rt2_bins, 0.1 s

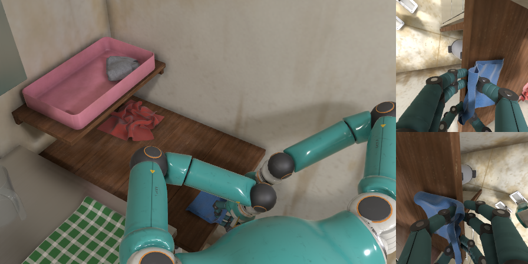R 419 -97 831, 30 35 -89, -66 -60 -45, 4, tips 0 -17 144, 12 11 143, -12 -2 145. L 357 -30 831, 40 24 -89, 66 60 46, 5, tips 0 24 144, 12 2 144, -12 3 145. Base. Camera -285 261 1848, 70 -22 -68, -28 -96 2

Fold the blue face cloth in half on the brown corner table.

0 128 128 128 128 128 128 255 128 129 127 128 128 128 128 128 128 128 128 128 128 128 128 255 128 128 128 128 129 128 128 128 128 128 128 128
